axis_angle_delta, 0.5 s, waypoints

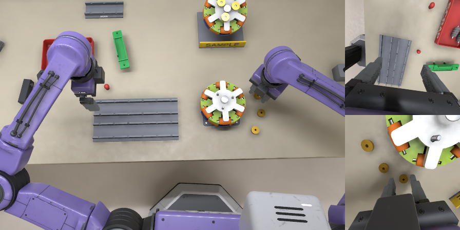R 498 -132 48, 0 0 -100, 62 78 0, 38. L 438 362 177, 0 0 -100, 100 8 0, 94. Base. Camera 142 132 963, 29 1 -96, 5 -100 0

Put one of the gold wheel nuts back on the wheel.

right position: 0.0 0.1 -3.1; rotation: 0.10 -0.52 -0.85 0.1
left position: 0.0 0.0 0.0
base: 0.0 0.0 0.0
